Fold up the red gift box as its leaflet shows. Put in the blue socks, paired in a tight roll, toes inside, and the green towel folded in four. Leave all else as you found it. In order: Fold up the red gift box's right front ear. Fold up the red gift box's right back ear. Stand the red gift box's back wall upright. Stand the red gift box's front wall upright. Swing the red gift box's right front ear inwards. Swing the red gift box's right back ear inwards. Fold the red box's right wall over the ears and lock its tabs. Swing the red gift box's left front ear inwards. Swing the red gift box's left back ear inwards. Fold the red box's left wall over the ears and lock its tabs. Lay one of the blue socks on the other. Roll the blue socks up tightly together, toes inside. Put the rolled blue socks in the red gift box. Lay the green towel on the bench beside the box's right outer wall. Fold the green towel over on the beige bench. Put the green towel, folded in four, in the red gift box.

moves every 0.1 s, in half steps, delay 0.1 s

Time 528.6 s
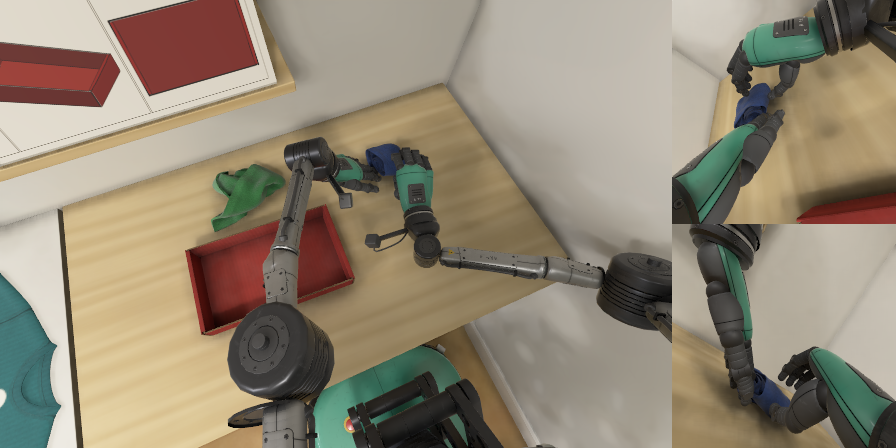C567 R532656349491564576493423563034t515522624i521571625m504571625r487572622l472573609e618624273 L501667337486599490419483443030t556396574i526357597m504347602r483359603l460379588e484596249

R498502511493494499500 Lr499495494l500501501
R497502516 Lr499494493l500498497
R494502522497498500500 Lr500496495
R493502526 Lr500501500
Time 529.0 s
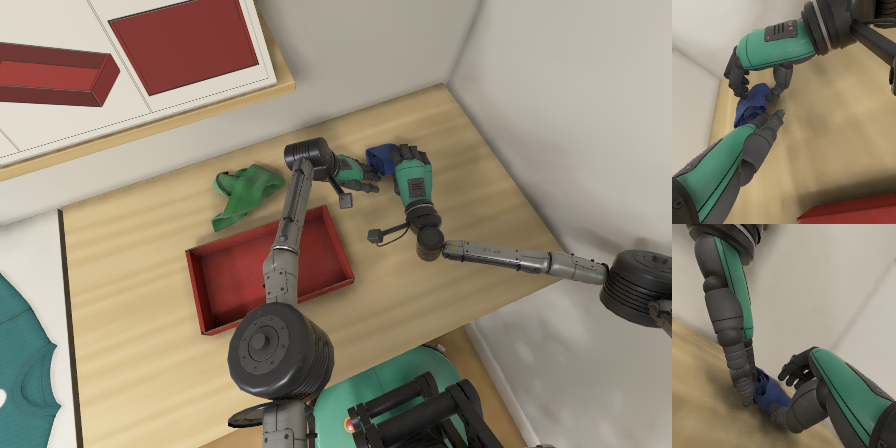C567 R531656352489567574490426566034t515522624i521571625m504571625r487572622l472573609e619623274 L501667337486599490419483444030t556396574i526357597m504347602r483357600l461380589e484596249

R493500526 Lr500501500
R496500520 Lr500497496
R497500513 Lr499495493
R499500507
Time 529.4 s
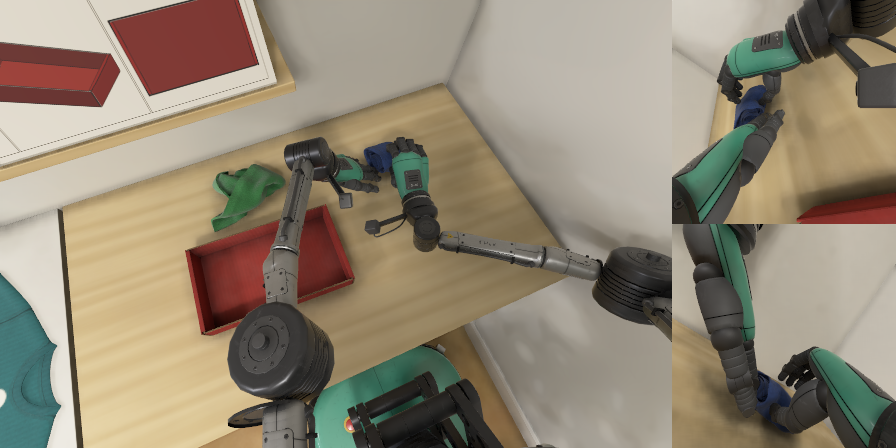C567 R530657356489567573490426566034t515522624i521571625m504571625r487572622l472573609e616622275 L501667337486599491419483444030t556396574i526357597m504347602r483359603l461379588e484596249

hold
Lr500497496
Lr500501500
Lr500497496
hold
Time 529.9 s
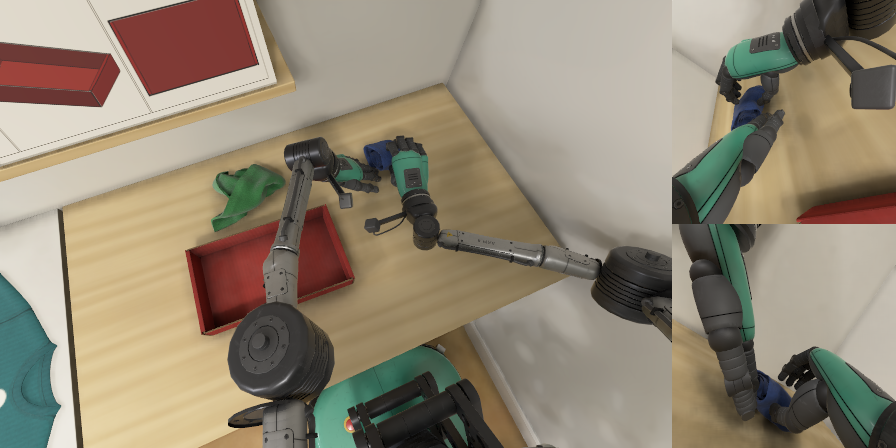C567 R530657357489567573490426566034t515522624i521571625m504571625r487572622l472573609e616622276 L501667337486599490419483444030t556396574i526357597m504347602r483359602l461379588e484596249

R499500502500498500500
R499500504498498499500
R499502510496496499500e501490508 Lr500501500
R498504514494494500500e502488510 Lr500497496
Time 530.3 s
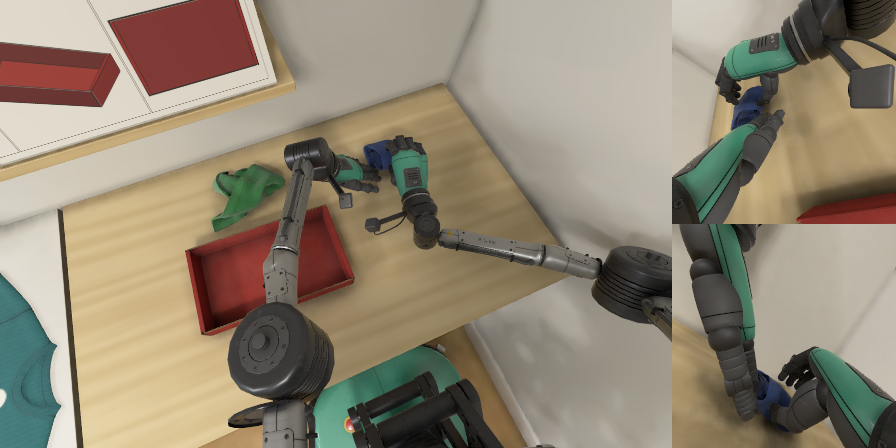C567 R530657358488568573489426567034t515522624i521571625m504571625r487572622l472573609e616622276 L501667337486599490419483444030t556396574i526357597m504347602r483358601l461379588e484596249

R497504519
R495504517497498500500
R495504517
R497504513 Ll500501501
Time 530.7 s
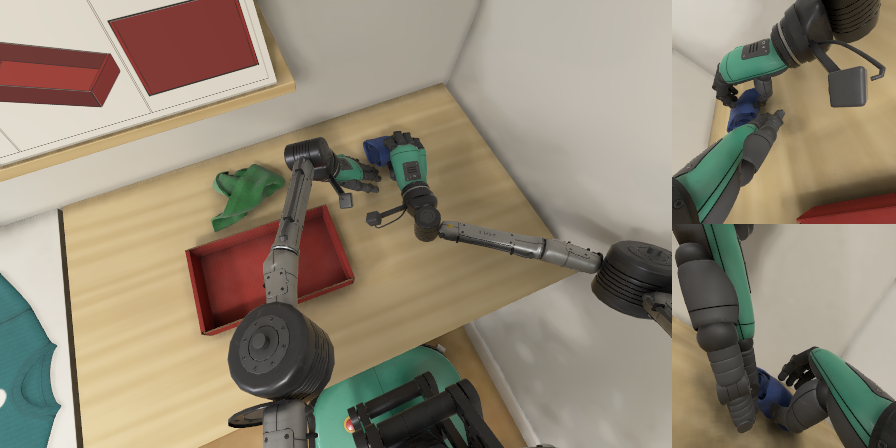C567 R529658361486570571487428568034t515522624i521571625m504571625r487572622l472573609e615621277 L501667337486599490419483444030t556396574i526357597m504347602r483358601l461379588e484596249

R498502509 Lr500501500l499498497
R499500504 Lm500502503r499497496
hold
hold
